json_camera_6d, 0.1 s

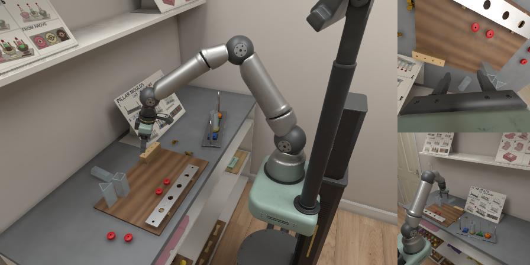R -227 49 1112, -21 80 56, 0 57 -82, 63. Camera 1671, -5 -82 -57
{"arm": {"position": [-0.227, 0.049, 1.112], "rotation": [0.979, 0.171, 0.114, -0.004, 0.570, -0.822], "gripper": 0.063}}

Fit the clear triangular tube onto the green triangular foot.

{"arm": {"position": [-0.262, 0.080, 1.083], "rotation": [0.977, 0.166, 0.136, 0.017, 0.569, -0.822], "gripper": 0.063}}
